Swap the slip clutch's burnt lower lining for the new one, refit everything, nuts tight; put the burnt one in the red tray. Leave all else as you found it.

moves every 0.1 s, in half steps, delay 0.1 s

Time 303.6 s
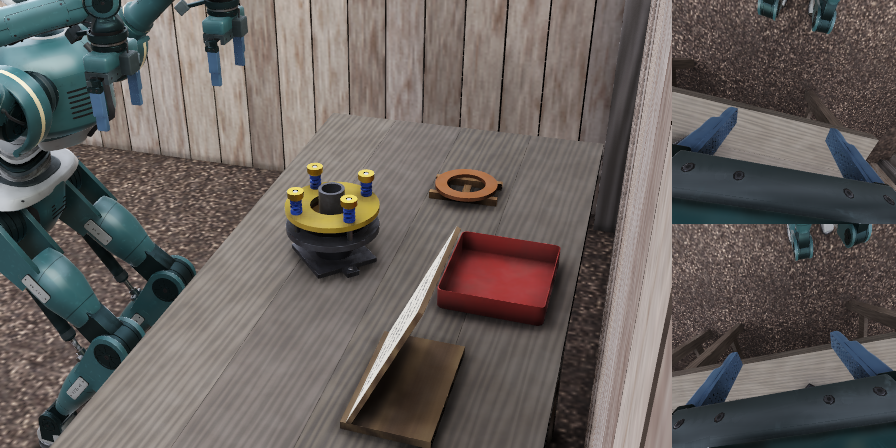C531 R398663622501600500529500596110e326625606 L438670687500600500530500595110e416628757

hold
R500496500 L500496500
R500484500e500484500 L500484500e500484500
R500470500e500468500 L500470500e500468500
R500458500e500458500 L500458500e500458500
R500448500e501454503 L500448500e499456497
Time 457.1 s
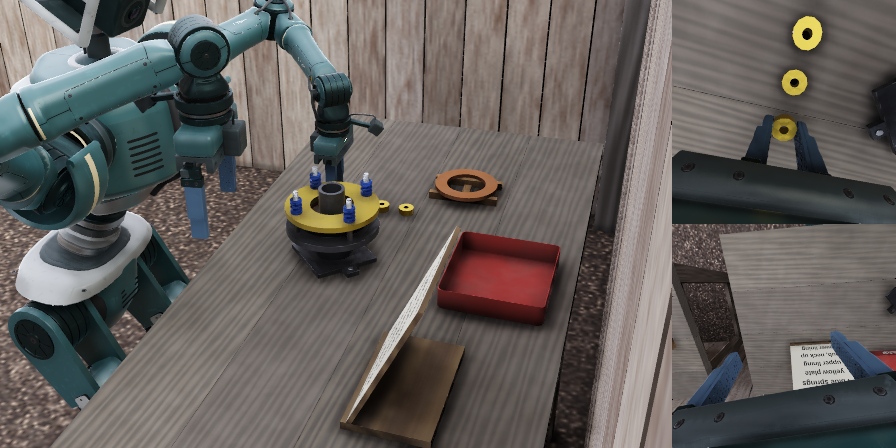C531 R458642495500600500517500599110e390608472 L493720648500600501467500406027e461648714

hold
hold
L500508500
L498518499
L498518499
L501514498
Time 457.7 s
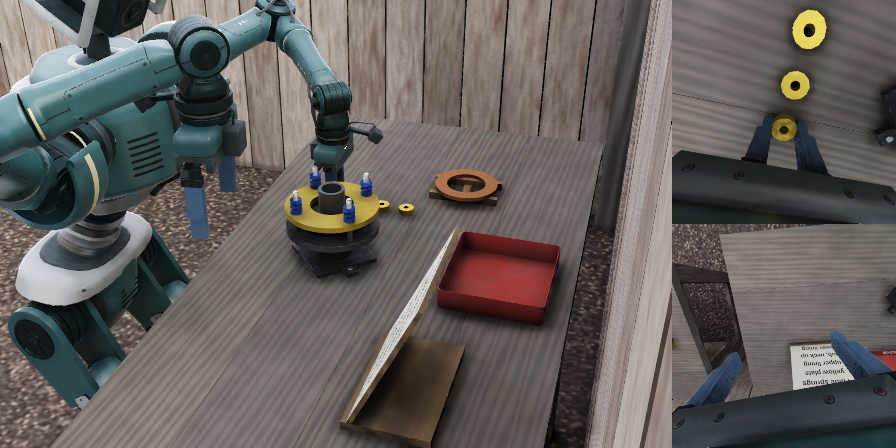C531 R458642495500600500517500599110e390608472 L493724648500600500467500406027e462648714

hold
hold
L500502500500500500519
hold
hold
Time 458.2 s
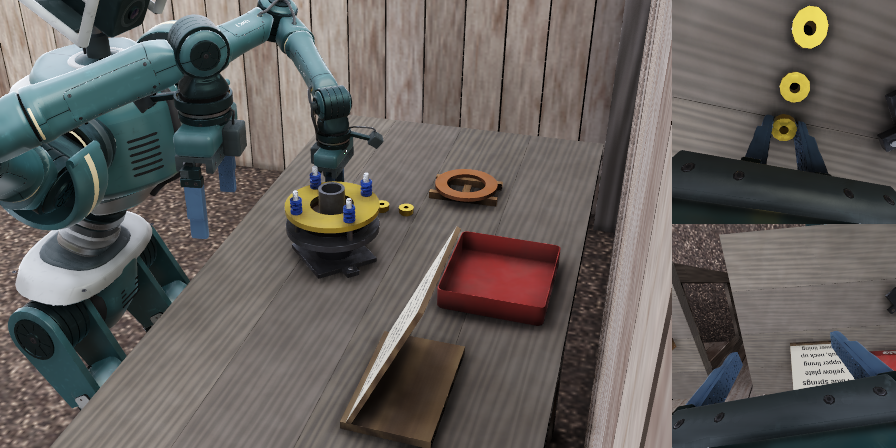C531 R458642495500600500517500599110e390608472 L493725648500600500467500406034e463648713

hold
L499496502
L500474500
L500448500500502500500
L500422500500508500500
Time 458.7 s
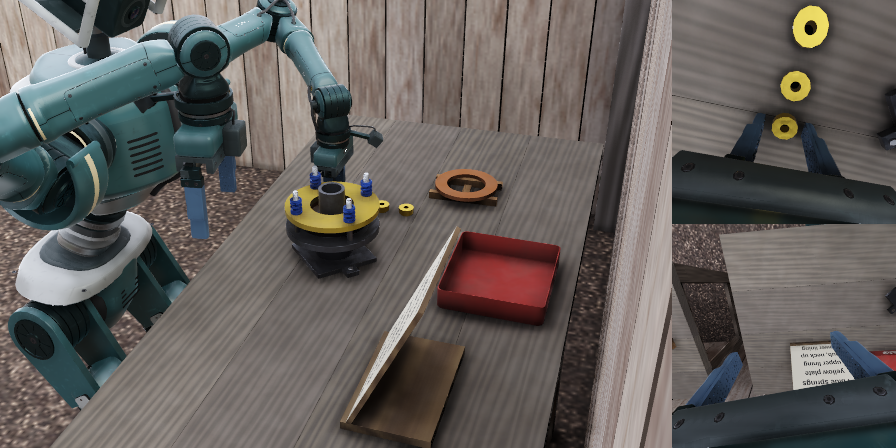C531 R458642495500600500517500599110e390608472 L493722648500600500467500406046e461648714

L500406500500514500494
L500398500500516500500
L499398497500516500500
L496398488500516500500
L493404474502516501500
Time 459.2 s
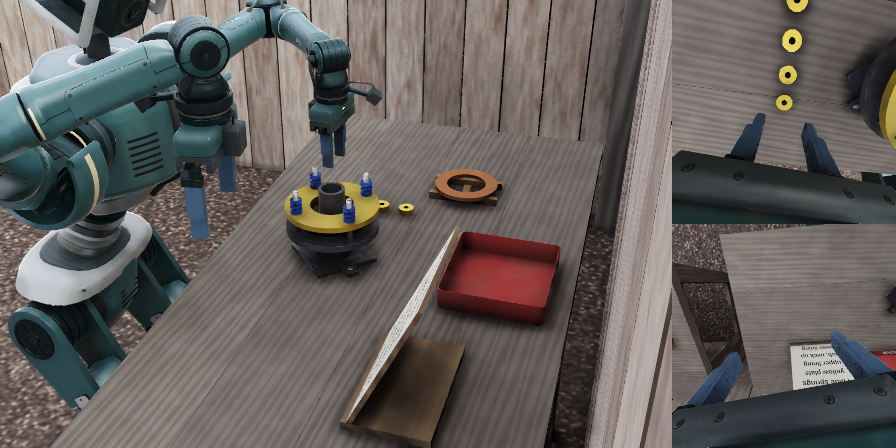C531 R458642495500600500517500599110e390608472 L493699648501600500456500410046e459646715

L488424449502516501500
L483448424500516500500
L478474406500516500500e568440440
L476494402499516502500e567440427
L476512402499516502500
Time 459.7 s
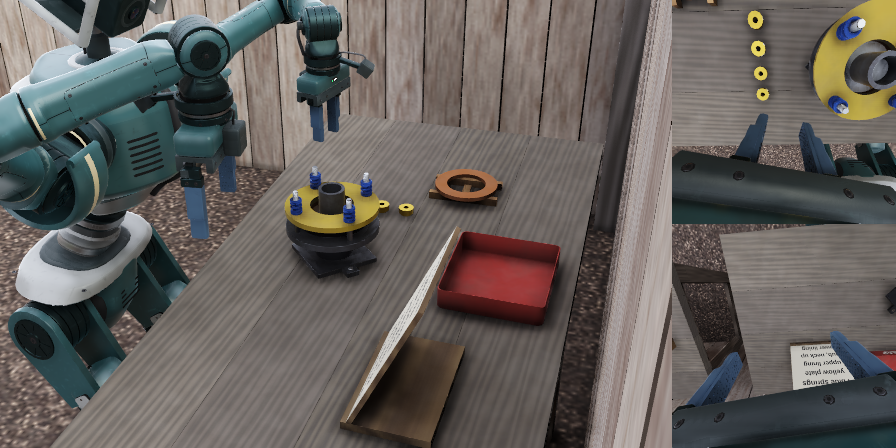C531 R458642495500600500517500599110e391608472 L489681633501600500443501418040e472635705

L479528412499514502500
L487554443500512500500
L494572480498508499500
L498566499497504501500
L501546503
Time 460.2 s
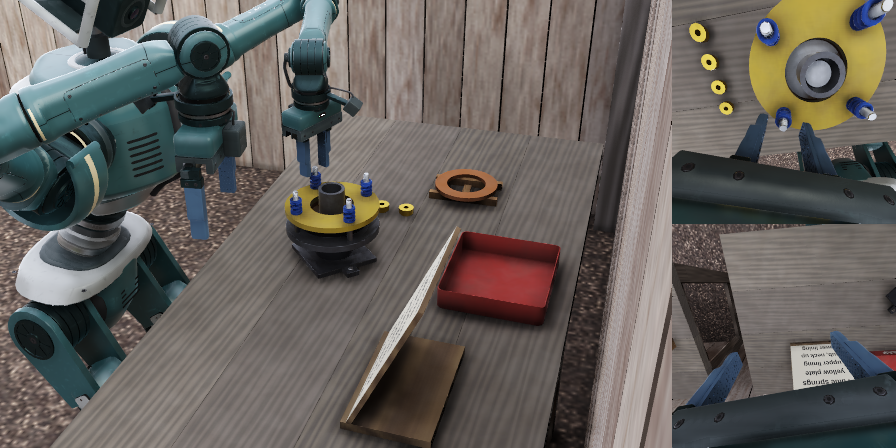C531 R458642495500600500517500599110e390608472 L484694615500600500434500425040e486631690

L503522499
hold
L500500500
hold
L500500500500500500460
hold
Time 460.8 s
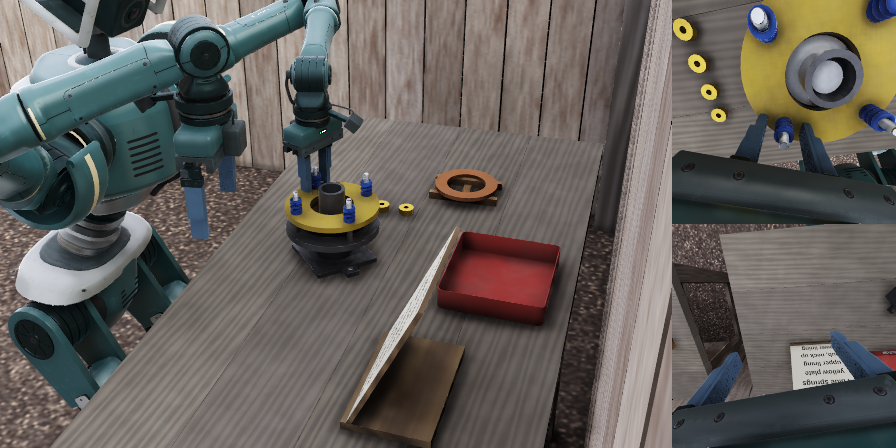C531 R458642495500600500517500599110e390608472 L485698615500600500434500425040e486633690

hold
hold
hold
hold
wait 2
L500484500
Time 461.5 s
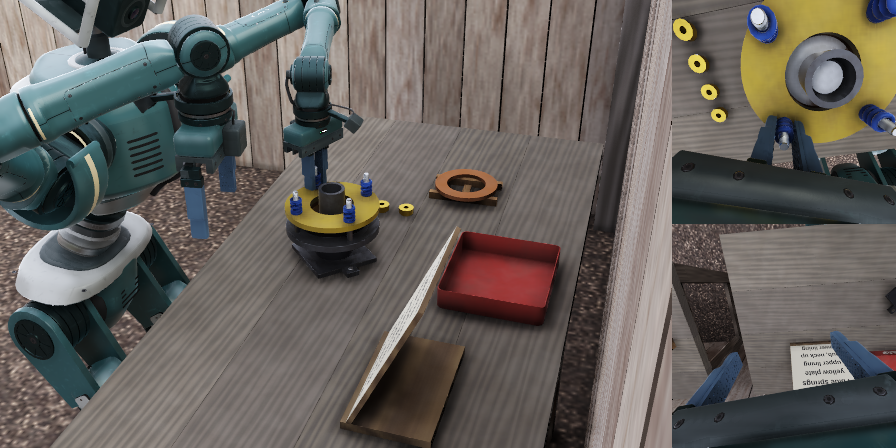C531 R458642495500600500517500599110e390609472 L485698615500600500434500425020e486633690

L500462500
L500438500e489470502
L506424499e487464501
L536434500
L572454500
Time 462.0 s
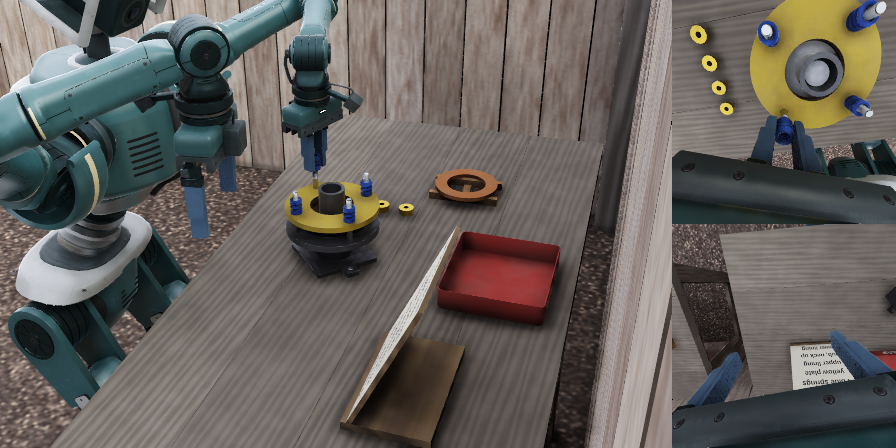C531 R458641495500600500517500599110e390608472 L485686615500600500434500425020e484627690

L595478501
L601494499
L603500501
L603500501e517500475
L603502501e518498469
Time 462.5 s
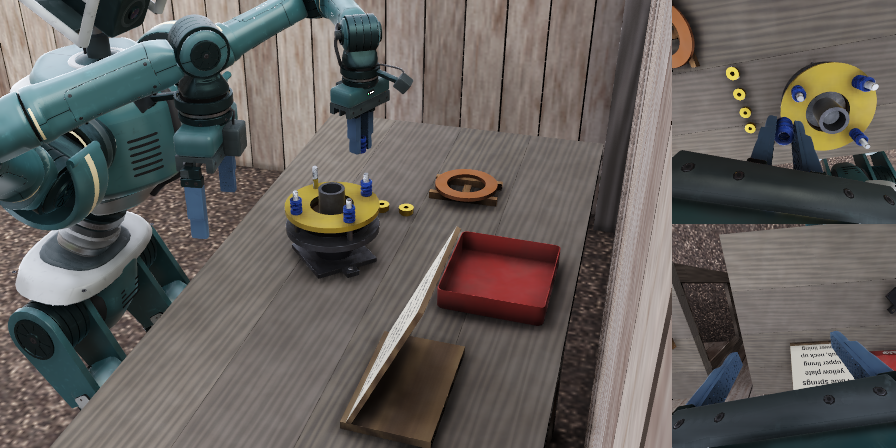C531 R458642495500600500517500599110e390609472 L509680615499600500434499425020e487628687

L603504501e521502464
L598516500e524508460
L591534500
L569562500
L545586501
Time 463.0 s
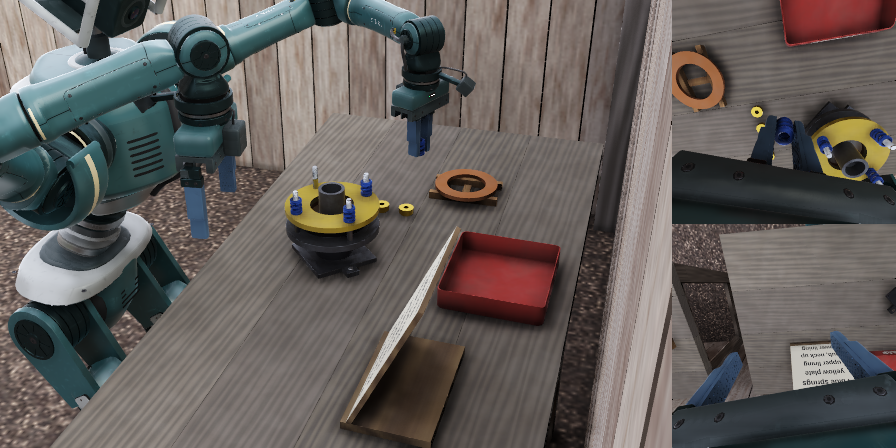C531 R458642495500600500517500599110e390609472 L535683614499600500434499425020e492629677

L522600500
L507604500
L500602500
L500598500
L500580500e507526490
